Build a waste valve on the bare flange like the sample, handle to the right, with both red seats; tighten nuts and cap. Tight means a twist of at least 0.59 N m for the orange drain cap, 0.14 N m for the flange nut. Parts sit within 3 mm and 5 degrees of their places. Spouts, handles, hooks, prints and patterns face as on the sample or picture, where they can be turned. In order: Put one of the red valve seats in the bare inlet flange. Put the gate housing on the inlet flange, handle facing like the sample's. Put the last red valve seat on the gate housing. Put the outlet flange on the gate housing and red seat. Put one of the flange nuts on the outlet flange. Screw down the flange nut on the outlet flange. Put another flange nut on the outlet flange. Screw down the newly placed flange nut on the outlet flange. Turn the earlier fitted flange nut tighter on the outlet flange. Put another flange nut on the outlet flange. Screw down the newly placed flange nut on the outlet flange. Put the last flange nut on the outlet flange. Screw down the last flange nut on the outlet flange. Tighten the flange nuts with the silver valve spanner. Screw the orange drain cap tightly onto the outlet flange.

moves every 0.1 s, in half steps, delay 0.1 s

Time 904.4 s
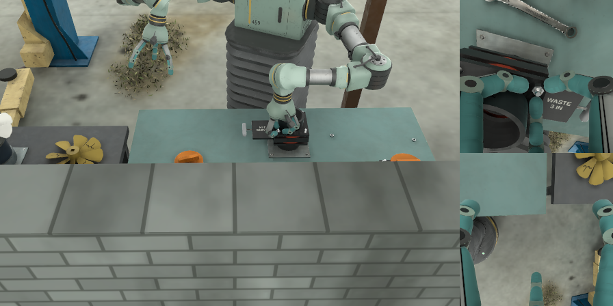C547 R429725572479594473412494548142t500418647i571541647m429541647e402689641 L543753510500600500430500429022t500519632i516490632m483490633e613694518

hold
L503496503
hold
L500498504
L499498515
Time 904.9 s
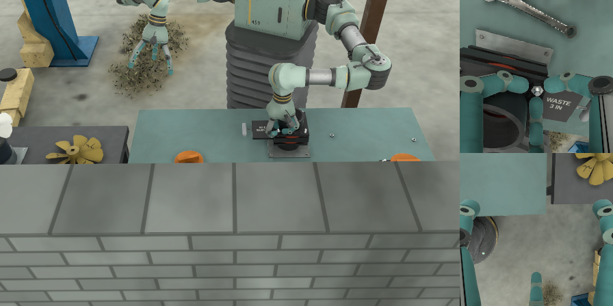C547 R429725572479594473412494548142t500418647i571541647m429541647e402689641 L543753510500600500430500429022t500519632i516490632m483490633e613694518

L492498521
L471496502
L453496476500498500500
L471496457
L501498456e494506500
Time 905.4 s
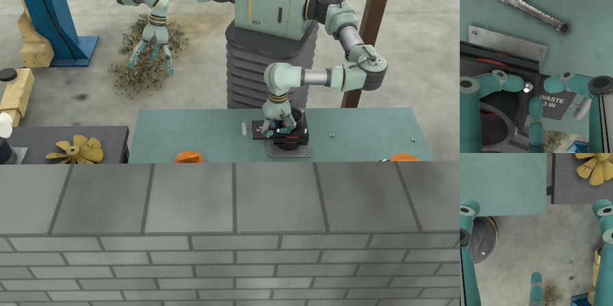C547 R430725572479594473412494548142t500418647i571541647m429541647e402689641 L539752509500600501431501428028t500519632i521483635m483490633e609694517

L538500484i494508497e538510508
L558498522i498503499e555510512
L538498546i499501500e538506508
L503496550
L464498517i500499500
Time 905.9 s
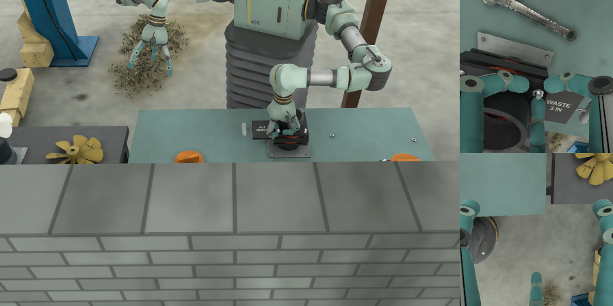C547 R429725572479594473413494548142t500418647i571541647m429541647e402689642 L544753510500600500431500428022t500519632i517491632m482491633e614695518

L444498479
L463498456
L500496455
L539498487i494506498
L560498522i498502499
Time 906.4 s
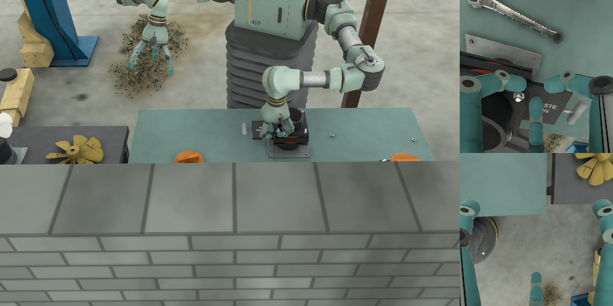C547 R429725571479594473412494548142t500418647i571541647m429541647e402689641 L539753505500600500431501428024t500519632i518489633m483490633e608694517

L542498535
L512500530m502497500
L494498515
L490498505
hold
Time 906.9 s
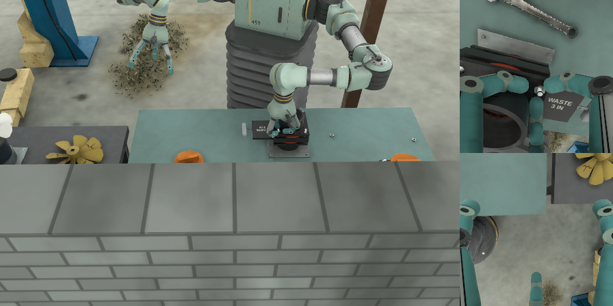C547 R429725572479594473412494548142t500418647i571541647m429541647e402689642 L543753510500600500431500428022t500519632i516490632m483490633e613694518

hold
hold
hold
L503472503
L506446500499500502500
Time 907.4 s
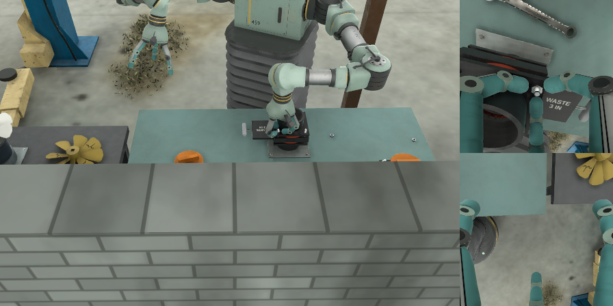C547 R429725572479594473412494548142t500418647i571541647m429541647e402689641 L543753510500600500431500428022t500519632i516490632m483490633e613694518

L529422498494498504500
L558418494487496506500
L600436488478490507500
L632462485473488509500
L650484481472486507500
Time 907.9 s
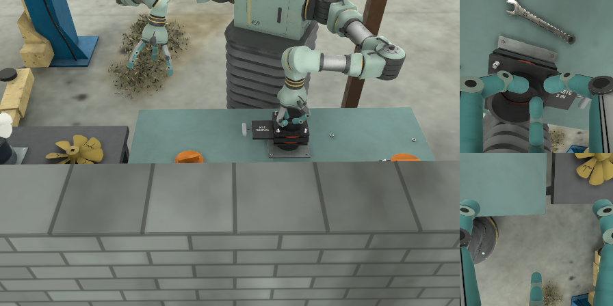C547 R429725572479594473412494548142t500418647i571541647m429541647e402689642 L553739508497600491433492426022t500519632i516490632m483490633e622687520

L655496479471484504500
L655506479475484499500
L653516480475484497500
L651520479479484494500
L650522481484484492500
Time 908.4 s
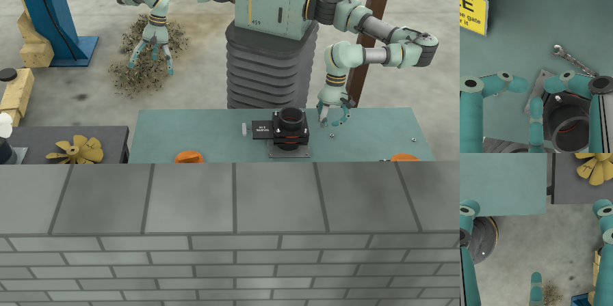C547 R429725571479594473412494548142t500418647i571541647m429541647e402689641 L586740503497596472442476422022t500519632i516490632m483490633e652687538

L651522479491484490500
L653522478497484490500
L652522475503484493500
L652520475508484495500
L651520477514484497500
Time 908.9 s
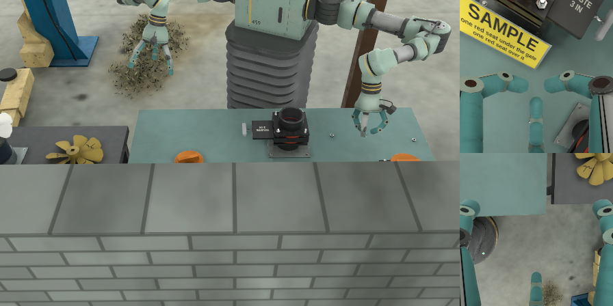C547 R429725571479594473412494548142t500418647i571541647m429541647e402689641 L618745498506595468450476417022t500519632i516490632m483490633e670688558

L652520475517484500500
L652520475522484504500
L652524475525484507500
L643538476526486510500
L632558478524486511500
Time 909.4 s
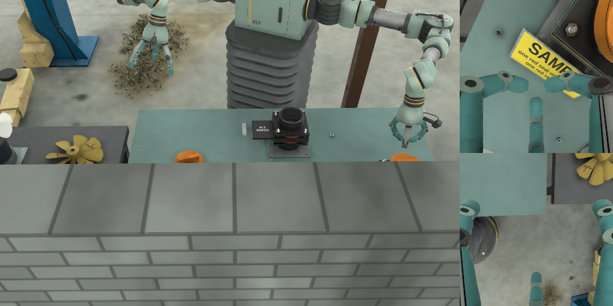C547 R429725571479594473412494548142t500418647i571541647m429541647e402689641 L650750493507598484460488409022t500519632i516490632m483490633e675687567

L613582482522488510500
L595596486518490509500
L568590489512494507500
L544572495
L523542500502498501500
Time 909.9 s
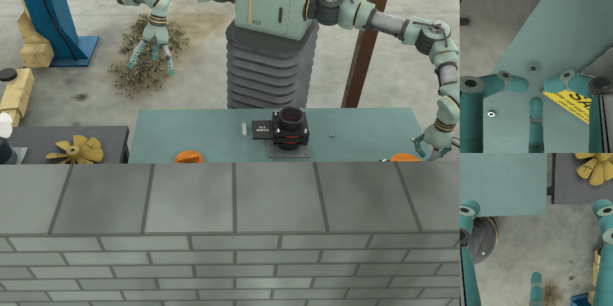C547 R430725571479594473412494548142t500418647i571541647m429541647e402689641 L671768490500600499467499405022t500519632i516490632m483490633e671691560

hold
hold
hold
hold
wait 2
L497496501
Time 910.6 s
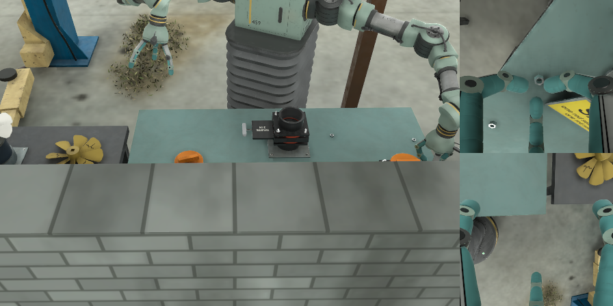C547 R429725571479594473412494548142t500418647i571541647m429541647e402689641 L673772490500600500468499405022t500519632i516490632m483490633e670692558

L495496502
hold
hold
hold
L497506503500510500500
L495516502500520500500
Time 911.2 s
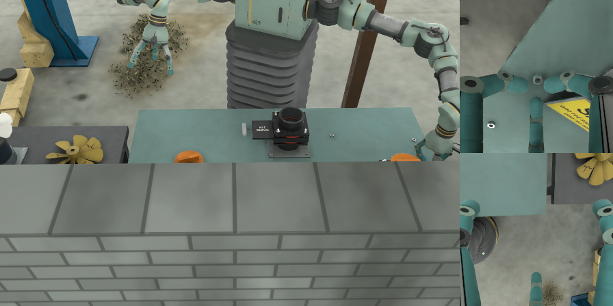C547 R429725571479594473412494548142t500418647i571541647m429541647e402689641 L673772490500600499468499405022t500519632i516490632m483490633e670692558

L495528502501522498500
L497534503501516498500
L499526504
L499514504500504500500
hold
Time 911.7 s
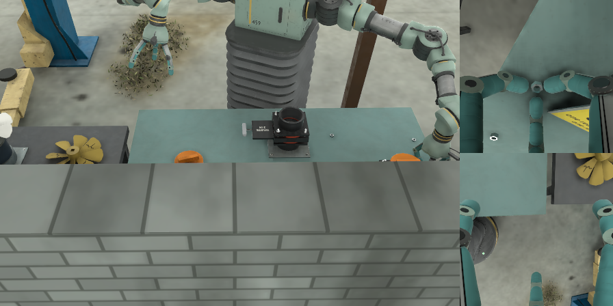C547 R429725571479594473412494548142t500418647i571541647m429541647e402689641 L672778490500600500457500410022t500519632i516490632m483490633e668694556

hold
hold
Lt500496500i496502500m504503500
hold
Lt500496500i496503500m504503500
Lt500496500i496503500m505502500
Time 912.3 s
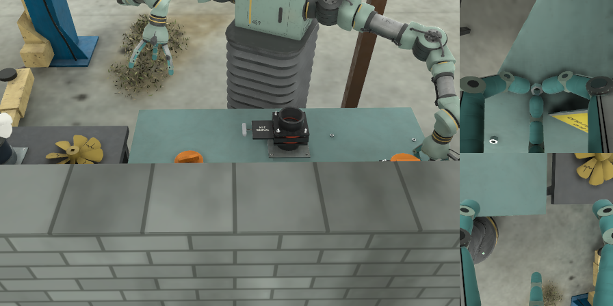C547 R429725571479594473412494548142t500418647i571541647m429541647e402689641 L672778490500600500457500410016t500516632i514492632m486492633e668694556

Li496503500m505502500
Lt500501500i500500501m502501500
Lt500500499i498501498m502501498
L499498502t500497498i496502496m504502496
Lt500497498
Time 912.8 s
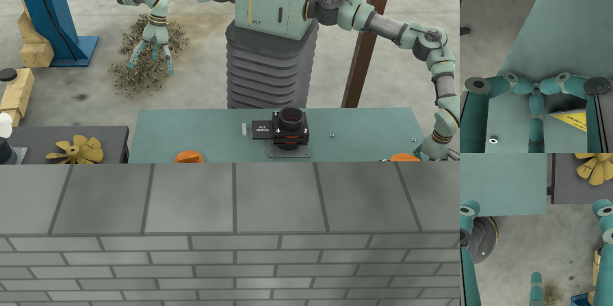C547 R429725571479594473412494548142t500418647i571541647m429541647e402689641 L672778490500600500457500410011t500514632i512493633m489494633e668694556

Lt500497499i496502498
Lm504502498
hold
hold
L494474504500502500500
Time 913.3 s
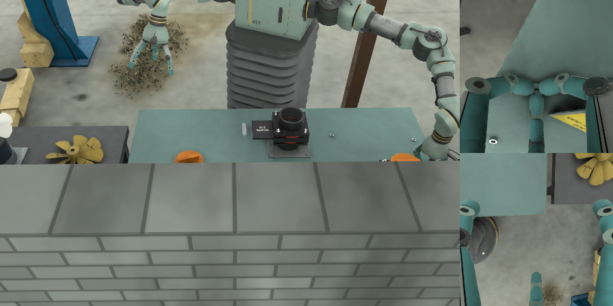C547 R429725571479594473412494548142t500418647i571541647m429541647e402689641 L672778490500600500457500410009t500513632i511494632m489494632e668694556

L487450506
L471420509500506500500
L455402511500510500500
L435396514500516500500
L418404519500518500500
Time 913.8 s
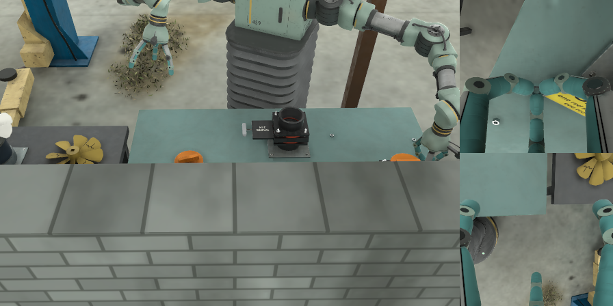C547 R430725571479594473412494548142t500418647i571541647m429541647e402689641 L668768491500600500454500411009t500513632i511494632m489494632e670691560

L400428523500522500500
L384454525500526500500
L374472528502530501500
L370480529502530501500
L367482530502530501500
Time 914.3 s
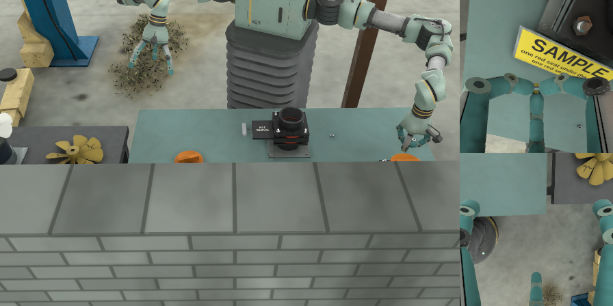C547 R429725571479594473412494548142t500418647i571541647m429541647e402689641 L647754495500600500440500420009t500513632i511494632m489494632e671689561

L369484530500530500500
L369484530499530502500
L370482529499530502500
L370482529501530503500e453502438
L370482529502530501500
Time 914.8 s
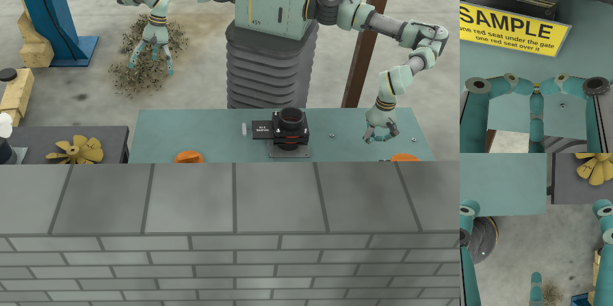C547 R429725571479594473412494548142t500418647i571541647m429541647e402689641 L619751500500600500424500436009t500513632i511494632m489494632e666690553

L370482529500530500500
L369484530500530500500
L369484530500530500500
L372484529500530500500
L374484528500530500500t500497498m504501498
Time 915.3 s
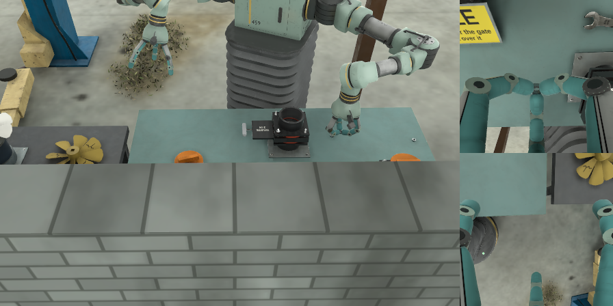C547 R429725571479594473412494548142t500418647i571541647m429541647e402689641 L592748505500600500411500454009t500513632i511494632m489494632e653691539

L381486526499528502500
L402496521501522503500
L429506518501516503500
L460508511
L483504506500504500500
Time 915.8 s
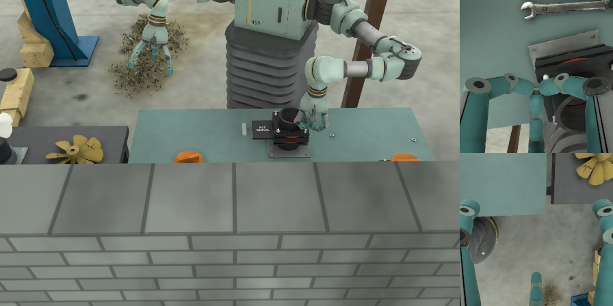C547 R429725571479594473412494548142t500418647i571541647m429541647e402689641 L568747510500600500404500471009t500513632i511494632m489494632e637692527

L497500503
hold
hold
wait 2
L504498501
hold
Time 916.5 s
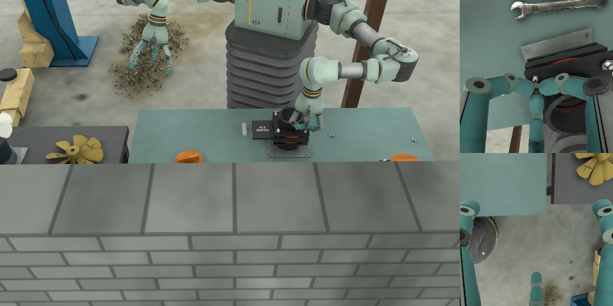C547 R429725571479594473412494548142t500418647i571541647m429541647e402689641 L566748510500600500404500473009t500513632i511494632m489494632e635692526

hold
hold
L502498501
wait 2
L501500503
L501506503
L502510501
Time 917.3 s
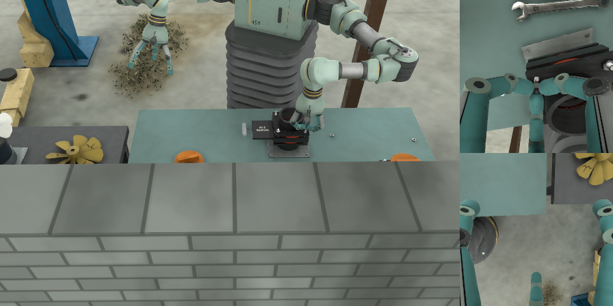C547 R429725571479594473412494548142t500418647i571541647m429541647e402689641 L566748510500600500404500473009t500513632i511494632m489494632e635692526

L502512501
L502512501
L502512501
hold
hold
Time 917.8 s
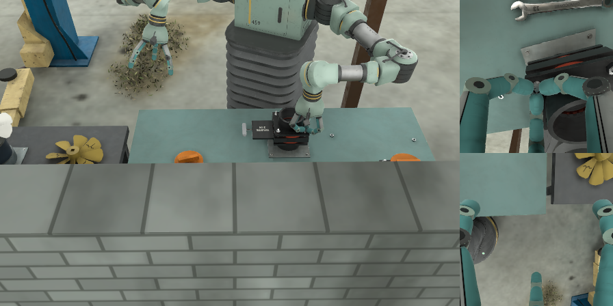C547 R429725571479594473412494548142t500418647i571541647m429541647e402689641 L566751510500600500404500473009t500513632i511494632m489494632e635694526

hold
hold
Lt500498498i498501499m504501498
Lt500499500i499500500m501500500
Lt500501500i501500500m499500500
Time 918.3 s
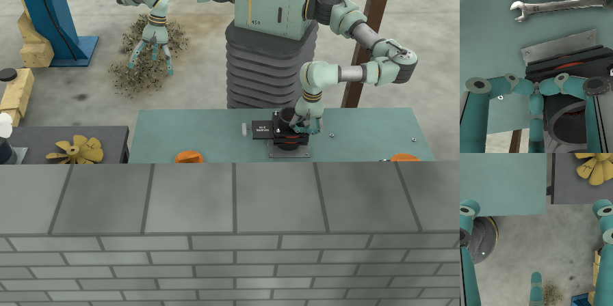C547 R429725572479594473412494548142t500418647i571541647m429541647e402689641 L566751510500600500404500473009t500513632i510494632m489494632e635694526

Lt500502500i502499500m498499500
Lt500504500i503498500m497498500
Lt500504500i504497500m496497500
L501498503t500504500i504497500m496497500
Li503498500
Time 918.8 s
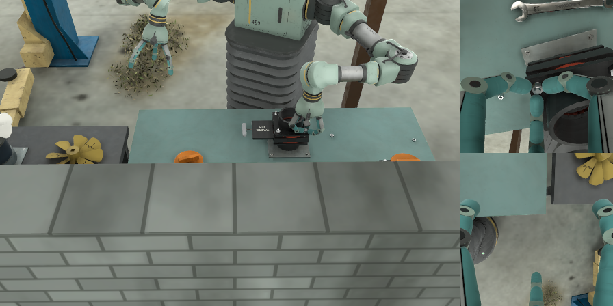C547 R429725571479594473412494548142t500418647i571541647m429541647e402689641 L566751510500600500404500473018t500517632i514491632m485492633e635694526

Li502499500
hold
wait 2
L488504498497502501500
L479508492
L498508471
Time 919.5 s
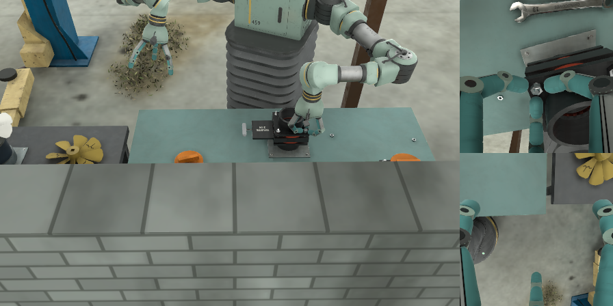C547 R429725572479594473412494548142t500418647i571541647m429541647e402689641 L566752510500600500404500473022t500519632i516490632m483490633e635694526

L527502455
L549498471
L549498501m506501498
L518500539m508502497
L481500557m502501499
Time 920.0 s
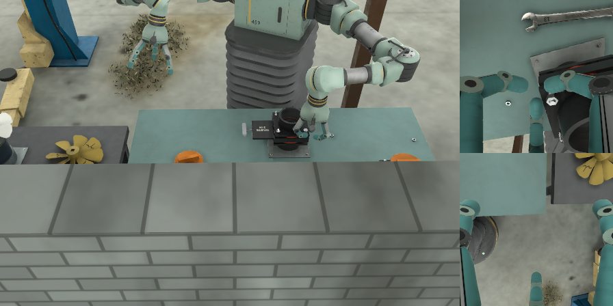C547 R429725572479594473412494548142t500418647i571541647m429541647e402689641 L571753506500600499404500473023t500519632i516490632m482490633e637694527

L456498537
L453498506
L485496467t500499500
L523496444
L549498467
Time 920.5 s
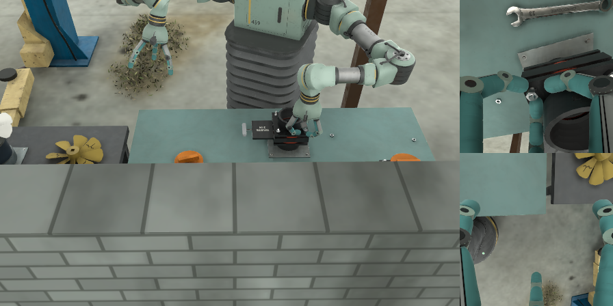C547 R429725572479594473412494548142t500418647i571541647m429541647e402689641 L565753508500600500404500474024t500520632i516490632m481490633e633695525

L549498499
L518500537m508501497
L481498557m503501499
L454496536m501500500
L453498506m499500500
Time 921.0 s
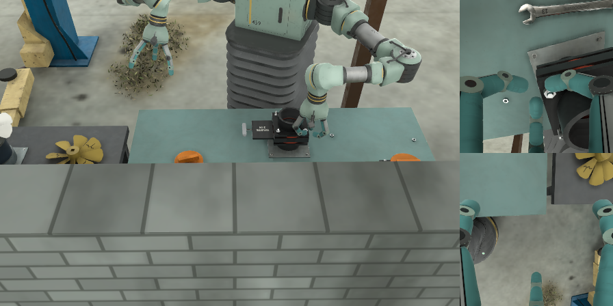C547 R430725571479594473412494548142t500418647i571541647m429541647e402689641 L569753509499600499404499473024t500521634i516490632m484490632e638694528

L485496465
L523496444
L549498467
L549498501m506501499
L518500539m508502498
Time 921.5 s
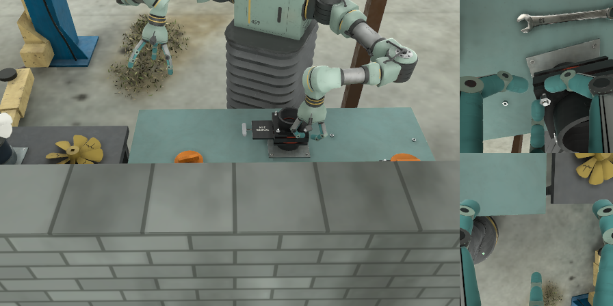C547 R429725572479594473412494548142t500418647i571541647m429541647e402689641 L569752505500600499404500473026t500520633i516490632m479489634e635694526

L480498559m503501499
L455496535
L453498506
L485496465m499500500
L522496446
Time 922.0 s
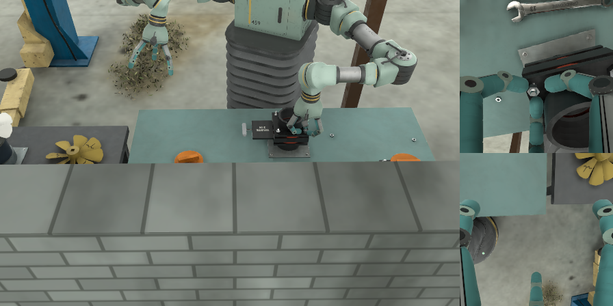C547 R429725571479594473412494548142t500418647i571541647m429541647e402689641 L565753510500600499404500474023t500520633i516490632m484490632e635695526

L549498467
L549498499m506500499
L518500537m509501497
L481498557m503501499
L456498537
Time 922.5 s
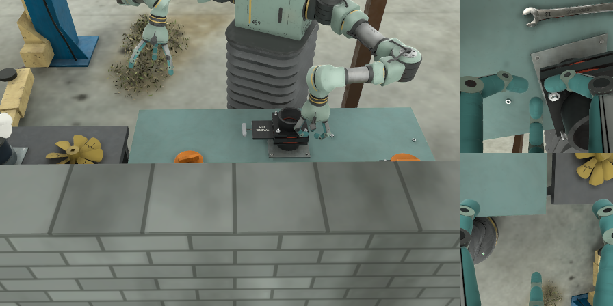C547 R430725571479594473412494548142t500418647i571541647m429541647e402689641 L571753508499600499404499473023t500520633i516490632m484490633e639694528

L453498506m499500500
L485496465
L523496444
L549498467
L549498499m506501498
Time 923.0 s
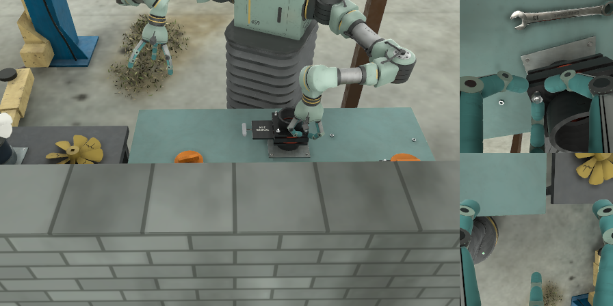C547 R429725572479594473412494548142t500418647i571541647m429541647e402689641 L567752506500600500404500474028t500520633i516490632m476489635e634694526

L518500539m508502497
L482498560m502501499
L468498539
L473498516
L488496498
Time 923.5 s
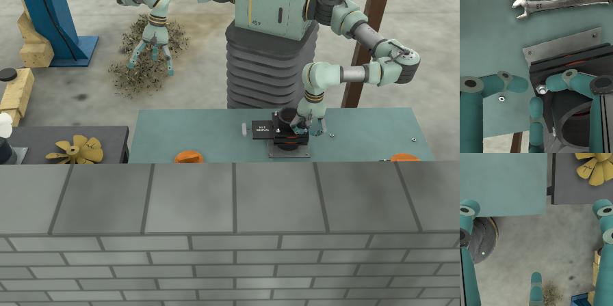C547 R429725571479594473412494548142t500418647i571541647m429541647e402689641 L567753511500600499404499474023t500521633i516490632m484490632e637694527

L496496494
hold
hold
hold
hold
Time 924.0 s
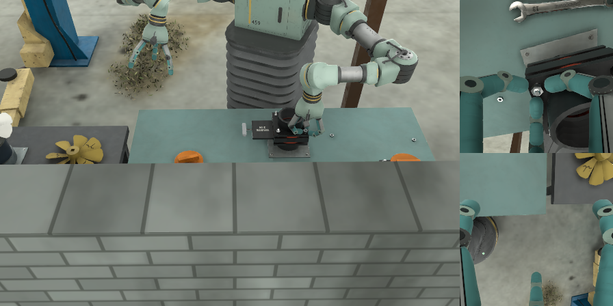C547 R429725571479594473412494548142t500418647i571541647m429541647e402689641 L566753510500600499404500474023t500520633i516490632m483490632e635694526

L488498498501500498500
L480496490
L498496470
L527498455500498500500
L547498471m501501500
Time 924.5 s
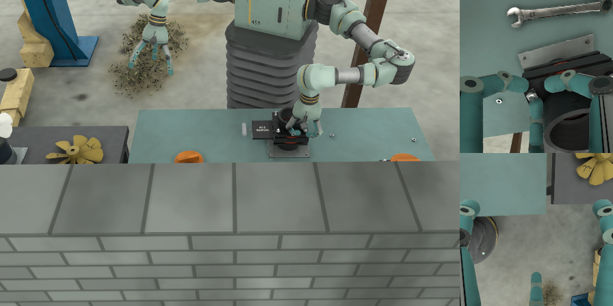C547 R429725572479594473412494548142t500418647i571541647m429541647e402689641 L565752507501600500404501474025t500520633i516490632m480490633e633694525

L549500501m507501498
L518500539m509502497
L482500560m503501499
L456496537
L454498504m499500500
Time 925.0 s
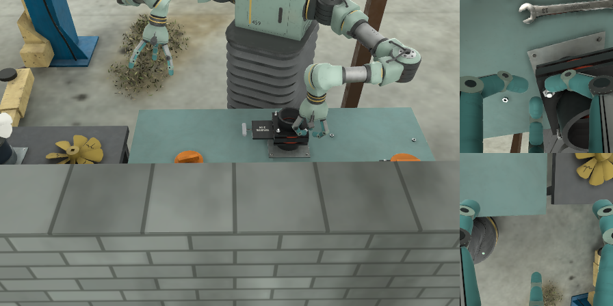C547 R430725571479594473412494548142t500418647i571541647m429541647e402689641 L569753510500600499404500473023t500521634i516490632m484490632e638694527

L486496463
L523496444
L547498466m500501500
L549498499m506501498
L518500539m509502497
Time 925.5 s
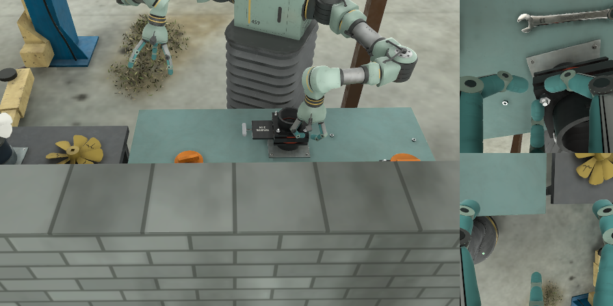C547 R429725572479594473412494548142t500418647i571541647m429541647e402689641 L569752505500600500404500473026t500520633i516490632m479489634e635694526

L482500560m503501499
L456498537
L454498504m499500500
L486496463
L523496444
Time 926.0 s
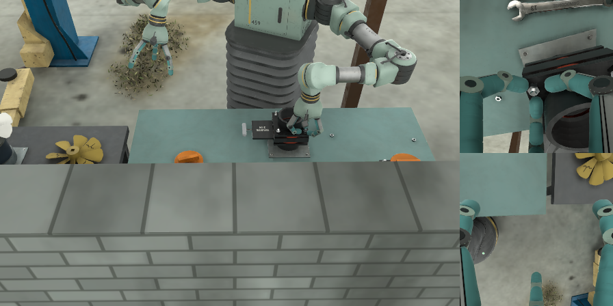C547 R429725571479594473412494548142t500418647i571541647m429541647e402689641 L565753510500600500404500473023t500520633i516490632m483490632e634694526

L547498466m500501500
L549500501m506501498
L518500539m509502497
L480498559m503501499
L456496537
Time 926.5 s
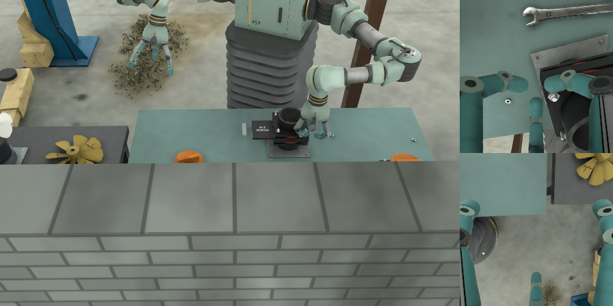C547 R429725571479594473412494548142t500418647i571541647m429541647e402689641 L571753508500600500404500473023t500520633i516490632m484490632e638694528

L454498504m499500500
L486496463
L523496444
L547498466m500501500
L549500499m506501499
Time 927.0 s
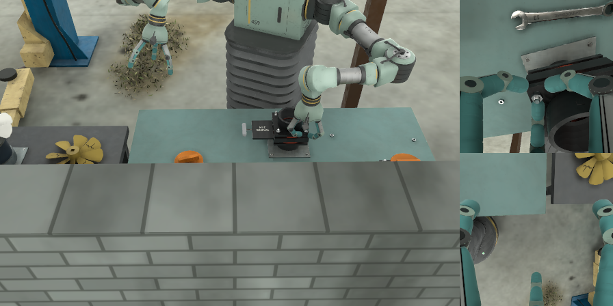C547 R429725572479594473412494548142t500418647i571541647m429541647e402689641 L567752506501600500404501473028t500520633i516490632m475489634e634694525

L518500539m509502498
L480498559m503501499
L456496537
L452498508m499500500
L485496465
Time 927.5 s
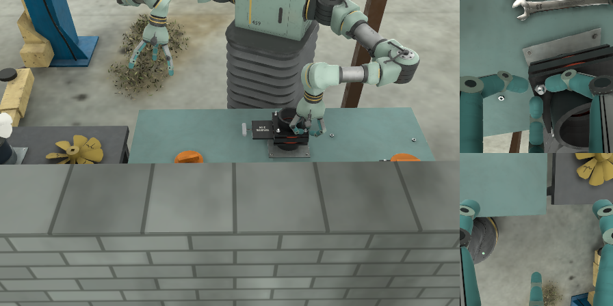C547 R429725571479594473412494548142t500418647i571541647m429541647e402689641 L566753511500600500404500473023t500520633i516490632m484491632e636694526

L522496446
L547498466
L549500499
L518502537m509501497
L485500558m503501499
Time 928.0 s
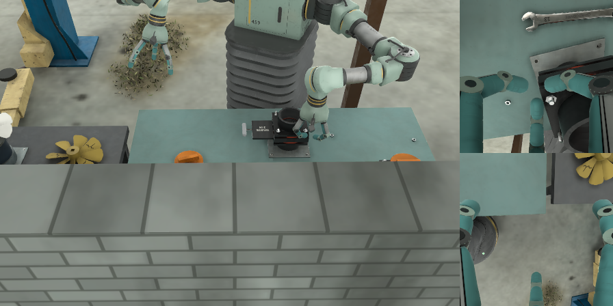C547 R429725572479594473412494548142t500418647i571541647m429541647e402689642 L571753506500600500404500473024t500520633i516490632m482490633e637693527

L468496539
L472498517
L485496499t500498499
hold
L501498496
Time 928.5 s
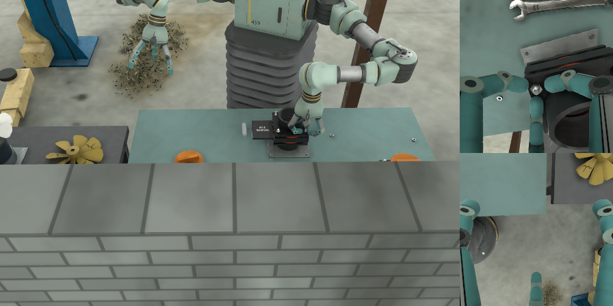C547 R429725572479594473412494548142t500418647i571541647m429541647e402689641 L566752510500600500404500473023t500520633i516490632m484491633e635694526

hold
hold
hold
L487498500
L481498493
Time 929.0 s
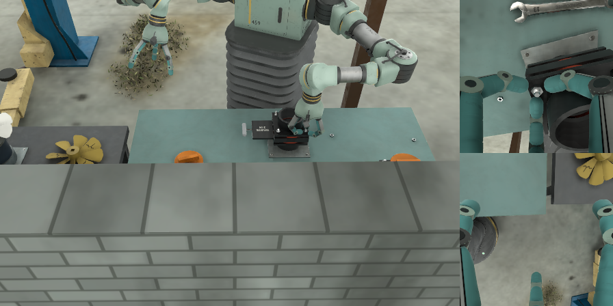C547 R429725571479594473412494548142t500418647i571541647m429541647e402689641 L566753510500600500404500473022t500519633i516490632m484491633e635694526

L498498471502502501500
L527496455
L547496471
L551498502
L518500537497500501500m509501497
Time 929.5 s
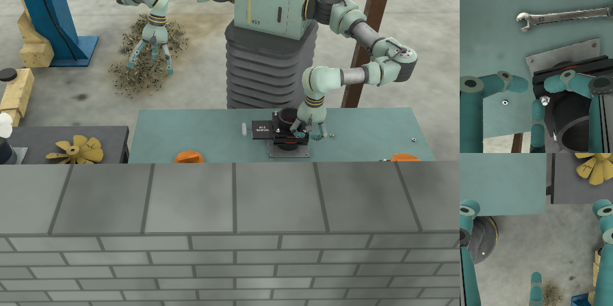C547 R429725572479594473412494548142t500418647i571541647m429541647e402689641 L569752505500600501404500474025t500519633i516490632m479489634e635693526

L483500558m503500499
L456498537
L454498509m499500500
L485496467
L520496446
